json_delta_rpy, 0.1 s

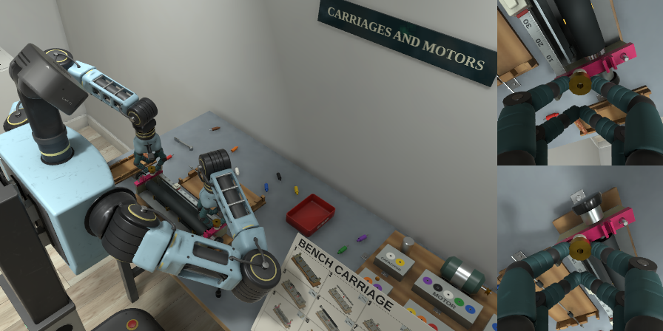R 368 -143 114, 3 7 -100, -89 45 0, 18, tips 19 -17 130, 19 17 131, -19 6 127, -19 -5 126. L 367 175 113, 4 8 -100, -90 44 0, 18, tips 19 17 130, 19 -17 131, -19 -6 127, -19 5 127. Base. Camera -158 -775 1039, 54 52 -66, 71 -71 3

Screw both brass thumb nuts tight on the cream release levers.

{"right": {"rotation": {"roll": 0.0, "pitch": -0.2, "yaw": -0.1}, "grip": 0.03}, "left": {"position": {"x": 0.2, "y": -0.5, "z": 0.0}, "grip": 0.03}}
